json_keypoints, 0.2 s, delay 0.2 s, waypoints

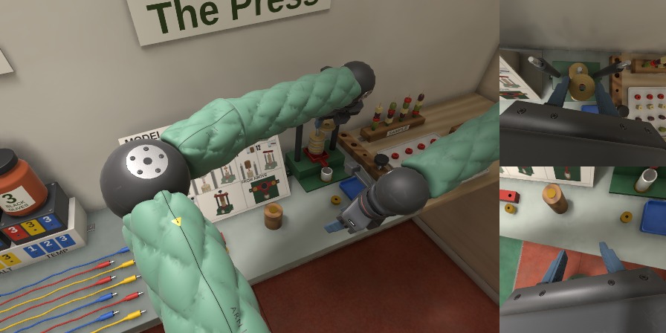R 585 -37 113, 46 19 -86, 39 -92 0, 61. L 836 -154 202, 49 -10 -87, -20 -98 0, 48. Base. Camera 238 300 725, 69 -24 -69, -38 -92 -6
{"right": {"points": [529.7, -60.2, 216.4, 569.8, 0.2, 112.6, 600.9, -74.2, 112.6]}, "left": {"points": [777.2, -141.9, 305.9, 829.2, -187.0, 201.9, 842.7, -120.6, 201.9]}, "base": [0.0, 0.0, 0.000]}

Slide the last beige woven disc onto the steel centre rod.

{"right": {"points": [529.5, -58.7, 216.0, 569.5, 1.6, 112.1, 600.6, -72.8, 112.2]}, "left": {"points": [777.2, -138.2, 304.9, 829.8, -180.8, 201.2, 842.5, -121.3, 201.1]}, "base": [0.6, -0.2, 0.000]}
